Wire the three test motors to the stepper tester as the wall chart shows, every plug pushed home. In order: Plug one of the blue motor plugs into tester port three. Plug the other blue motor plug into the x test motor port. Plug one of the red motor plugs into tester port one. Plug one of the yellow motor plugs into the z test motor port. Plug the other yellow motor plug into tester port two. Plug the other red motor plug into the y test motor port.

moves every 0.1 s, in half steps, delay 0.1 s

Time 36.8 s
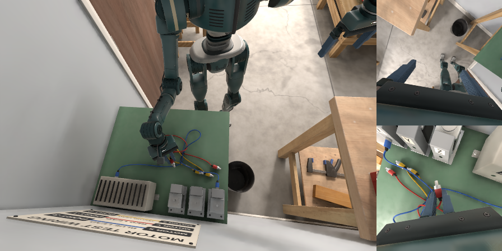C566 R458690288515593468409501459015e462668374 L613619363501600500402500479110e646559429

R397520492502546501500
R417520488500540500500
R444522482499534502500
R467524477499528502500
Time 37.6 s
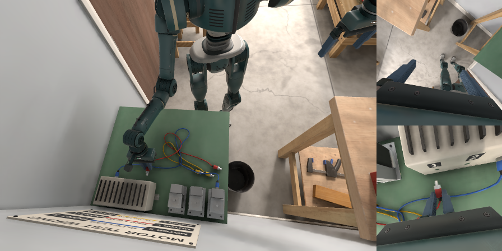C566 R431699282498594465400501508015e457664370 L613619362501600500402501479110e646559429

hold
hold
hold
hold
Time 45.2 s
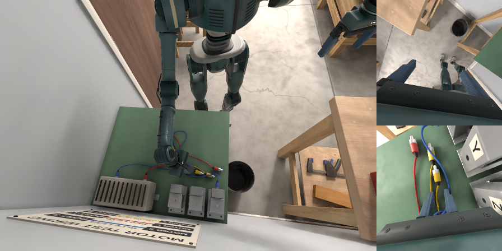C566 R479706281533594490471500404024e462659362 L613619363501600500402501479110e646559429

R521502494
R525502492
R527502489
R526502491
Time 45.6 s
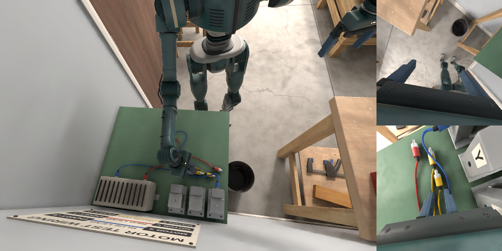C566 R482706280533594491471501404024e464658361 L613619363501600500402501479110e646559429

R524502494
R517502496
hold
hold
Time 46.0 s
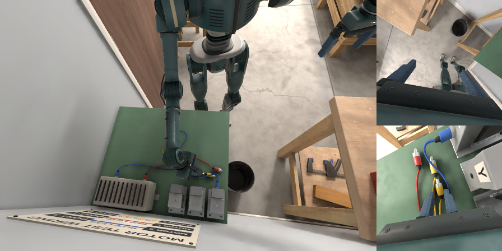C566 R487707279533594491471501404024e466657359 L613619363501600500402501479110e646559429

hold
hold
hold
hold
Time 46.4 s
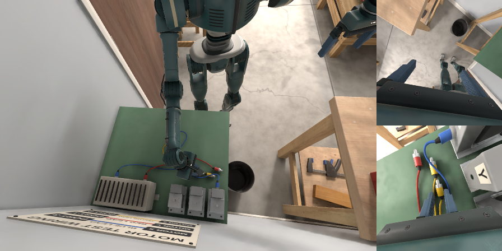C566 R487707279533594490471500404024e467657359 L613619363501600500402501479110e646559429

hold
hold
hold
hold
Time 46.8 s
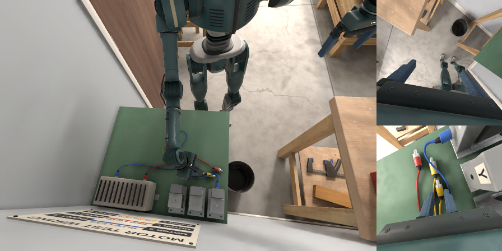C566 R487707279533594490471500404024e467657359 L613619363501600500402501479110e646559429

hold
hold
R503500497
R504500495499498502500
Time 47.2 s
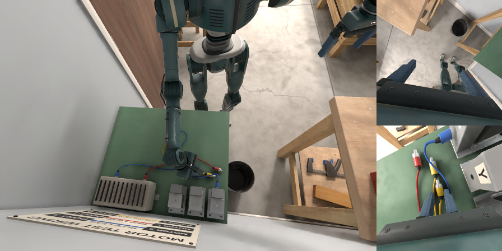C566 R487707279533594490471500404024e467657359 L613619363501600500402501479110e646559429

R505500494
R504502495500498500500
hold
R501500498
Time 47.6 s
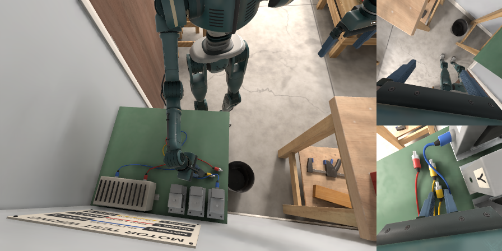C566 R488707278533594491473500404024e467656358 L613619363501600500402501479110e646559429

hold
R500500500500500500476
hold
hold
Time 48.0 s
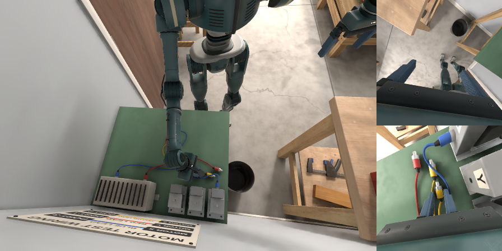C566 R488707278533594491473500404018e467655358 L613619363501600500402501479110e646559429

hold
hold
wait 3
R500490500
R500478500
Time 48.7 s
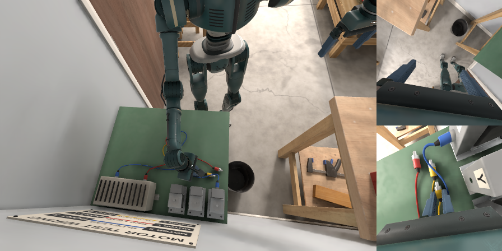C566 R488707278533594491473500404014e467655358 L613619363501600500402501479110e646559429

R497464500500504500500
R493456499500512500500e506504505
R487456500502528501500
R480464502502544501500
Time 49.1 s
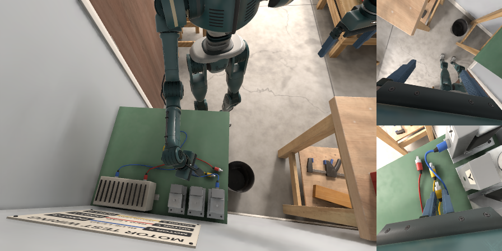C566 R487700278533594489469500405014e467656359 L613619363501600500402501479110e646559429

R469478503502560501500
R462490502502572501500
R459498502502578501500
R459500502502578501500
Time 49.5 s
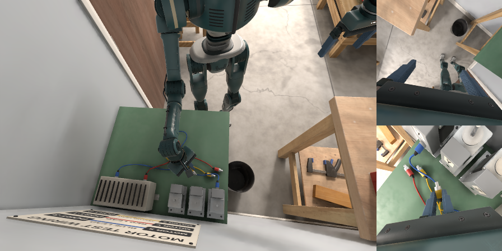C566 R482695278525594478434500425015e469660364 L613619363501600500402501479110e646559429

R461502503502578501500
R462502502502576501500
R466508497502568501500
R474510491503558500500
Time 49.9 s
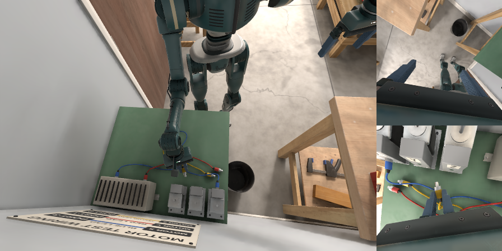C566 R473695279508594468403500478015e472664368 L613619363501600500402501479110e646559429

R483516489503544500500
R492516485502530501500
R495514488502520501500
R498508490500512500500
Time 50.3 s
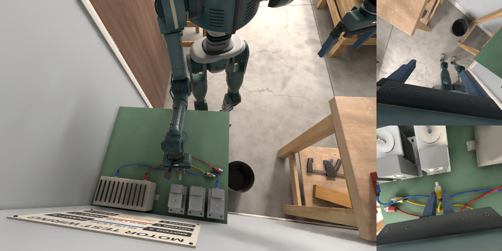C566 R469698276498595469400500507015e475663367 L613619363501600500402501479110e646559429

hold
hold
hold
hold
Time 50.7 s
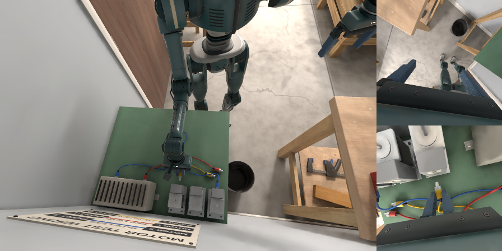C566 R469699275497595469401500510015e476662366 L613619363501600500402501479110e646559429

hold
R496500492499500502500
R493500484499502502500
R491498479
R493498481
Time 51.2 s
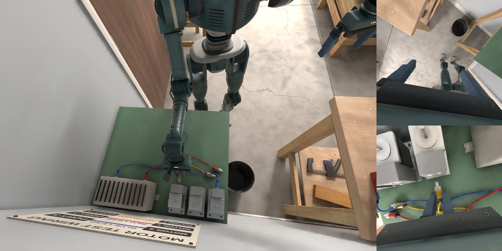C566 R469699274496595468401500511015e476661365 L613619363501600500402501479110e646559429

R496500486
R499500489
R499498486
R497500482
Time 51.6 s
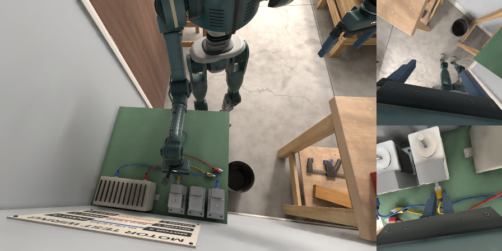C566 R468699270496595468401500511015e475659362 L613619363501600500402501479110e646559429

R497498479
R498496477
R496500476
R498504477
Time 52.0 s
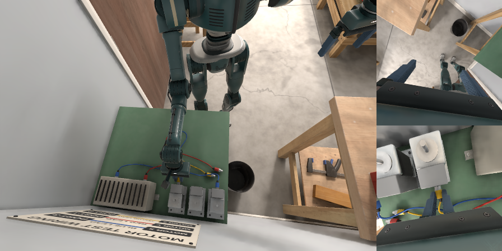C566 R467699269496595470401500511015e474656359 L613619363501600500402500479110e646559429

R497502482
R497500485
R498500493
R499500504
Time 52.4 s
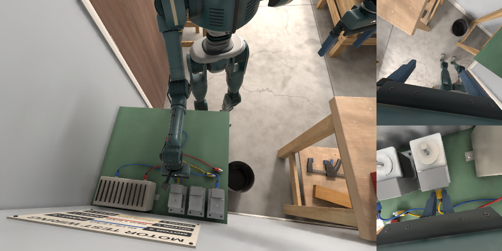C566 R467699268496596471401500511015e474655358 L613619363501600500402500479110e646559429

R500500506
hold
hold
hold
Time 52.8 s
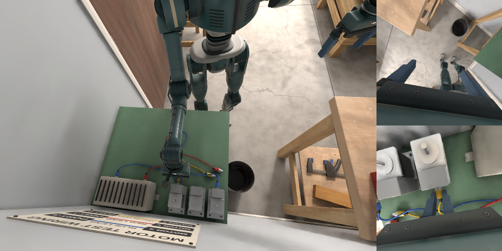C566 R467699268496595468401500511015e475657360 L613619362501600500402501479110e646559429

R500500494
R499500486
R497500485
R499502486
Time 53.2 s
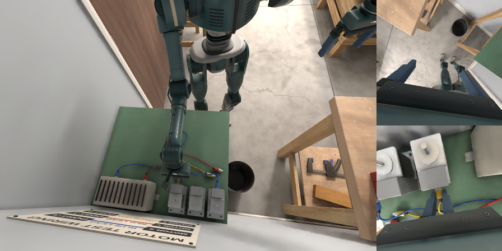C566 R467699268496595469401500511015e474656359 L613619363501600500402500479110e646559429

R499502492
R500502497494500500515
hold
hold
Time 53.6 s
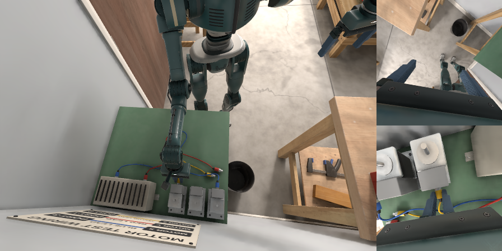C566 R467699268496595469401500511017e474656359 L613619363501600500402501479110e646559429

hold
R500498503
R500490503
R500482506
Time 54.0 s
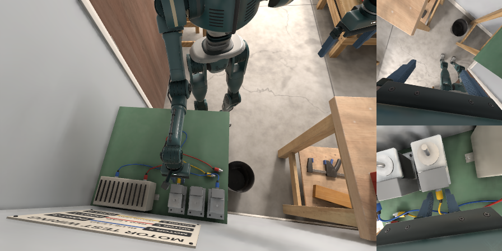C566 R467699267496595468401500511030e475657360 L613619363501600500402501479110e646559429

R504468511500496500500
R508458515500490500500
R520456514500478500500
R532462514500466500500
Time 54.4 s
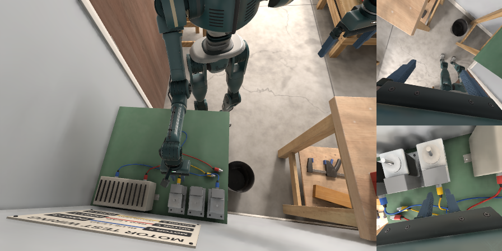C566 R468693270497595468400500508030e475658361 L613619363501600500402501479110e646559429

R547478513500450500500e507502504
R556492511500436500500
R562502507498428499500
R563506509498426499500
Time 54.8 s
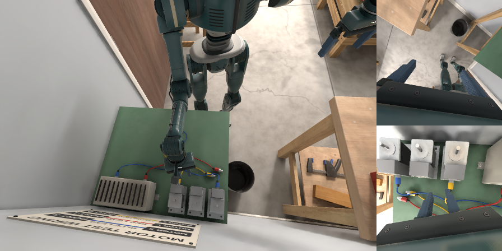C566 R477688272508595468403500474030e476658361 L613619363501600500402501479110e646559429

R563506509498426499500
R562508510498424499500
R555514509498428499500
R548522509500434497500
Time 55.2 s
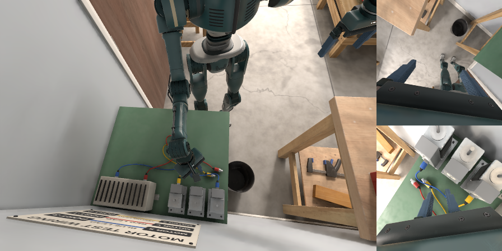C566 R489689274522594475426499433030e474657360 L613619363501600500402501479110e646559429

R536528507500442497500
R522530505498454499500
R510526503500470500500
R503520503500484500500
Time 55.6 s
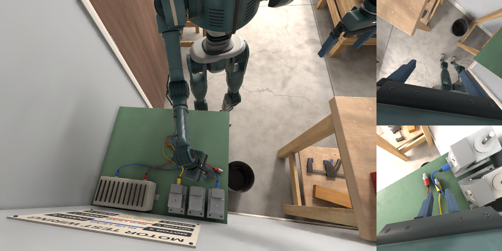C566 R498695275532594488467500406030e473653356 L613619363501600500402501479110e646559429

R500510500500492500500
hold
hold
hold
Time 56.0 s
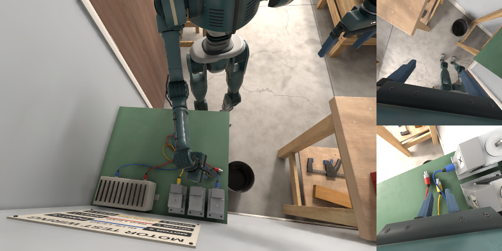C566 R499697276533594491475500403030e473652355 L613619363501600500402501479110e646559429

R488506511500500500497
R478512520500500500494
R470520527
R471524525
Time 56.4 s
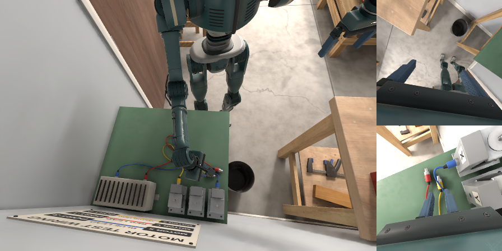C566 R497698277533594491474500403025e472654357 L614619362501600500402500479110e646559429

R480532517
R493534505
R501526493
R503514484
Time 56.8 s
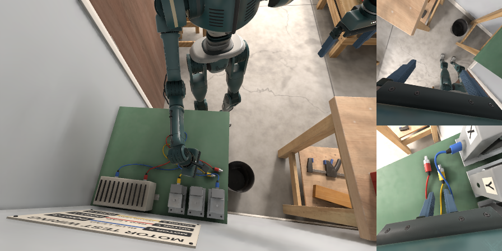C566 R492704281533594491474500403024e469658361 L613619363501600500402501479110e646559429

R504506480
R508502481
R516500484
R525502489
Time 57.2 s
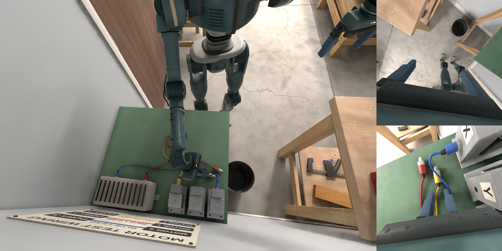C566 R493706278533594491474500403023e470655358 L613619363501600500402501479110e646559429

R528502492
R526502493
R522502495
R518502494
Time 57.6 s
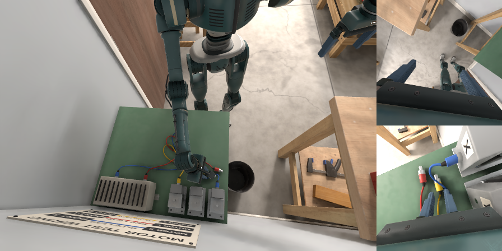C566 R498707276533594491474500403023e473652355 L613619363501600500402501479110e646559429

R510500498
hold
hold
hold
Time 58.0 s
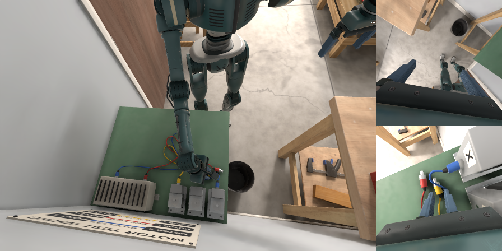C566 R501707275533594491474500403024e474651355 L613619363501600500402501479110e646559429

hold
R503502500498494499500
R504504498498490499476
R503504497500492500500
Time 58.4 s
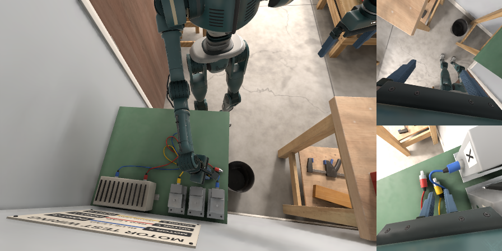C566 R501707275533594491475500403024e474651355 L613619363501600500402501479110e646559429

R501502498
hold
hold
R495502503500502500500
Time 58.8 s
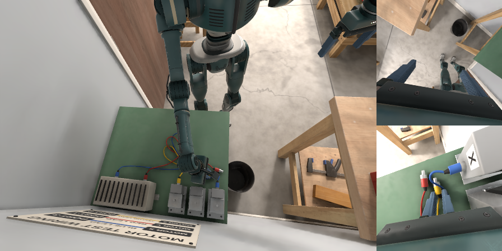C566 R501707275534594493479500402015e474650354 L613619363501600500402501479110e646559429

R489502507500506500500
R478500510500510500500
R470500514500512500500
R466500516502512501500
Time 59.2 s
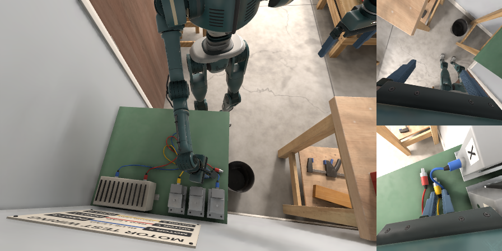C566 R499707276534594491476499403015e473653356 L614619363501600500402501479110e646559429

R469500516500512500500
R474500512500510500500
R482500509500508500510
R490500502500504500509
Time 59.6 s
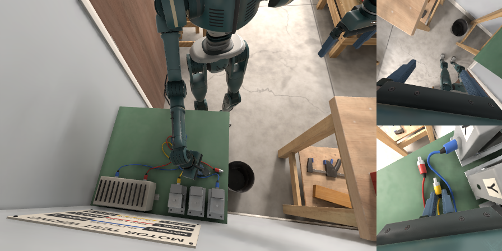C566 R493707279533594488467499405015e470658361 L613619363501600500402501479110e646559429

hold
hold
hold
hold
